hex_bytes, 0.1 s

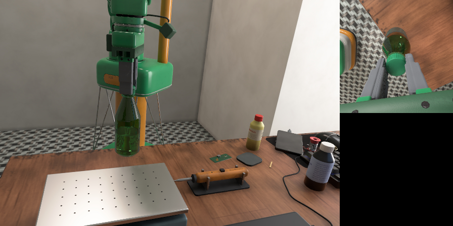R -84 157 561, 0 100 0, -10 0 -100, 30. Camera 330, 3 36 93, 100 -8 0

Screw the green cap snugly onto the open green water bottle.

800800800800804912FFA
